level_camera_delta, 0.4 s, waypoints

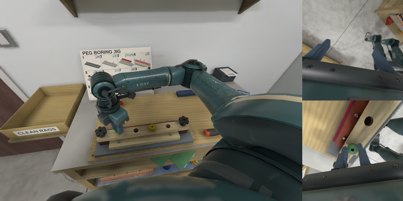R -134 393 270, 0 100 0, 81 0 -59, 26. L -558 212 -189, 0 100 0, 81 0 59, 110. Base. Head -36 42. Camera 500, 0 67 74, 100 0 0

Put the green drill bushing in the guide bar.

R501507500500537499475 L500500500 B500500500
